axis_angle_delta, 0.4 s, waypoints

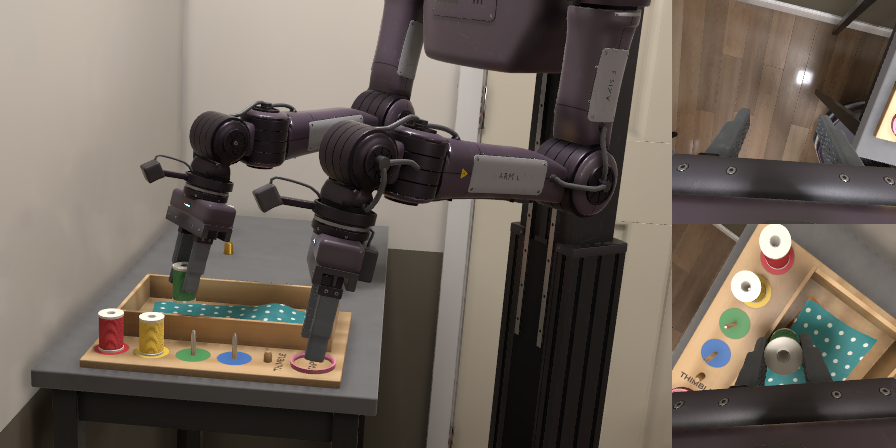R 516 -73 96, 24 3 -97, 16 -99 1, 32. L 480 279 137, 20 0 -98, -38 -92 -8, 70. Base. Camera 906 1138 522, -44 -86 -26, -89 45 6

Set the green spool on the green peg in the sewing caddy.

right position: 1.0 7.7 0.1; rotation: 0.06 0.05 1.00 6.3; gripper: 2.5
left position: 0.0 0.1 0.0; rotation: -1.00 0.02 -0.05 0.1
base: 0.0 0.0 0.0
